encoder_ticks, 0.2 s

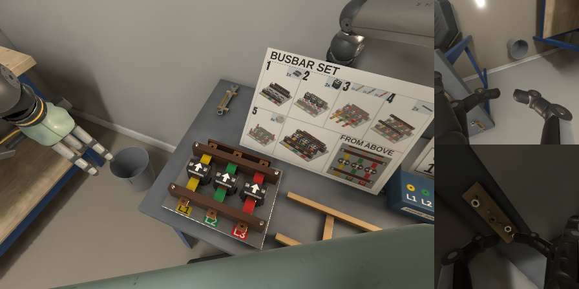R joints 106 47 -127 76 -68 17 3, 592 -423 44, 0 1 -100, -42 91 1, 20, tips 0 -20 129, 23 101 131, 0 18 131, -23 102 129. L joints 122 59 -111 133 -80 -3 22, 477 278 175, 33 4 -94, 72 63 28, 19, tips 0 20 129, 23 -103 129, 0 -18 130, -23 -103 129. Torso joints 728. Base. Head -9 56. Camera 125 -11 592, 55 -9 -83, -16 -99 0
3254,2588,606,2907,1276,2239,2085,20,0,-20,129,23,101,131,0,18,131,-23,102,129,3433,2721,783,3558,1135,2011,2293,19,0,20,129,23,-103,129,0,-18,130,-23,-103,129,728,0,0,2048,1946,2684

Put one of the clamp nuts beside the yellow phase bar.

3234,2576,605,2899,1290,2232,2076,20,0,-20,129,23,103,128,0,19,131,-23,103,130,3432,2721,783,3557,1136,2011,2292,20,0,19,129,23,-102,129,0,-17,130,-23,-102,129,727,0,0,2048,1948,2684
